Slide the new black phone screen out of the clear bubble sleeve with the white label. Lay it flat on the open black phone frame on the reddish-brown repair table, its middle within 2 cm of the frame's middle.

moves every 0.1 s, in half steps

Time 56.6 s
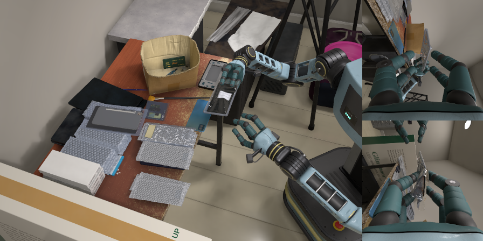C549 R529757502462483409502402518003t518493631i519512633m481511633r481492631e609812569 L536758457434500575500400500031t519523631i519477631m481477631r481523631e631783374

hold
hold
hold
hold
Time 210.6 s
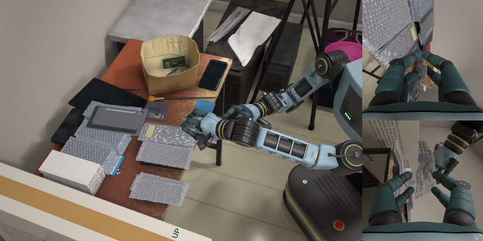C549 R526763459424480439516402513037t518473631i519526631m481526631r481474631e601823542 L494751454426541553467409524000t519504632i519493633m481493633r481509632e608748415

Rt500499500
Rt500504500i500496500m500495500r500505500
Rm500495500r500505500
Rt500504500r500505500
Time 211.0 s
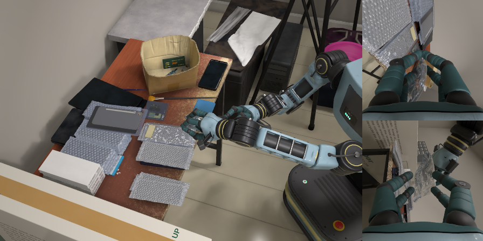C549 R526763459424479439516402514034t518475631i519525631m481524631r481475631e601823541 L494751455426541553467409524000t519504632i519493633m481493633r481509632e608748415

Rt500504500i500496500m500495500r500505500
Rt500504500i500496500r500505500
Rt500504500i500496500m500496500r500505500
Rt500504500i500496500m500496500r500505500
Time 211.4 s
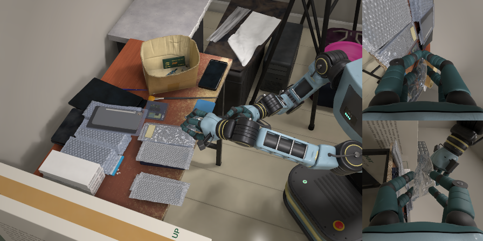C549 R526763459424479439516402514025t518480631i519521631m481520631r481481631e601823541 L494751454426541553467409524000t519504632i519493633m481493633r481509632e608748415

Rt500504500i500496500m500496500r500505500
Rt500504500i500496500m500496500r500505500
Rt500504500i500496500m500496500r500505500
Rt500504500i500496500m500496500r500505500
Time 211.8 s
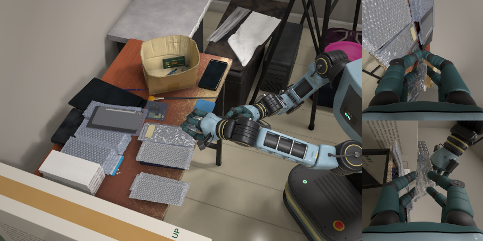C549 R526763459424479439516402514015t518485631i519516631m481515631r481486631e601823541 L494751454426541553467409524000t519504632i519493633m481493633r481509632e608748415

Rt500504500i500496500m500496500r500505500
Rt500504500i500501500m500496500r500505500
Rt500504500m500496500r500505500
Rt500504500m500496500r500505500
